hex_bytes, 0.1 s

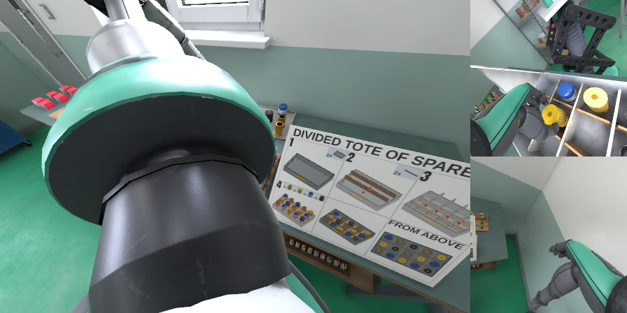R 462 5 -245, 1 100 0, 94 0 33, 96, tips 15 -12 123, 21 106 124, 4 106 125, -13 107 122, -28 104 102. L -12 455 376, -1 100 -1, -44 0 90, 22, tips 15 -20 124, 15 -70 125, 7 -45 63, -10 -42 56, -22 -42 51. Base. Head 71 48. Camera 531, -6 76 64, 100 8 0

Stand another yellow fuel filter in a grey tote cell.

8008008008008008000008008008008008008008008008008008008008008008007FF7FE830800800800EE3800800800800800800800800800800800800800800800800800800800800
